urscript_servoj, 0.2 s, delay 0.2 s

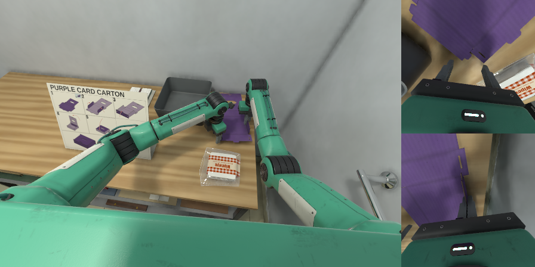R joints 43 -3 -5 55 1 -104 3, 707 -187 20, -10 0 -99, 6 -100 -1, 1. L joints 51 8 -66 75 48 -93 1, 603 -19 31, 1 0 -100, -84 -55 -1, 70. Torso joints 736. Base. Camera 128 6 697, 58 4 -81, 8 -100 0
servoj([0.7517, -0.0591, -0.0809, 0.9563, 0.0233, -1.8074, 0.0462]) # right
rq_move(254) # right
servoj([0.8932, 0.1335, -1.1605, 1.3045, 0.8348, -1.6229, 0.0108]) # left
rq_move(93) # left
set_torso([0.736])
set_base([0.000, 0.000, 0.0000])

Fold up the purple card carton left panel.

servoj([0.9944, -0.0745, -0.0648, 0.5084, 0.0385, -1.8439, 0.0423]) # right
rq_move(255) # right
servoj([0.8950, 0.1162, -1.1631, 1.2863, 0.8357, -1.6242, 0.0115]) # left
set_base([0.000, 0.000, 0.0005])
